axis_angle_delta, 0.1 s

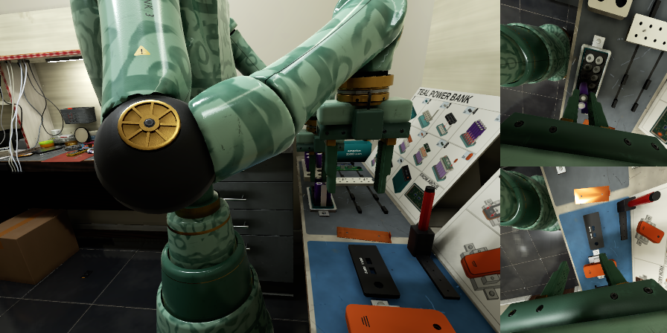R 315 -289 176, 0 0 -100, 99 -13 0, 57. L 327 -17 78, 0 0 -100, 99 -13 0, 17. Base. Camera 173 -648 338, -3 94 -33, 100 1 -6

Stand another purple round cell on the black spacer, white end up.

right position: 0.0 0.0 0.0; rotation: 0.19 -0.98 -0.08 0.1
left position: 0.0 0.0 -0.4; rotation: -0.19 -0.93 0.31 0.1; gripper: 0.7
base: 0.0 0.0 0.0
